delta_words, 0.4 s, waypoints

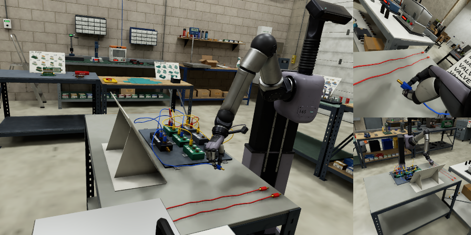R 188 423 827, 18 97 -19, -72 -1 -69, 3, tips 13 28 104, 13 49 105, 6 37 54, -8 34 49. Base. Camera 503, 2 29 96, 100 -8 0

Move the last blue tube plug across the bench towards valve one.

R right 24 down 60 away 17 cw 2 close 3t501511496i502489496m500501499r500502498 B500500500
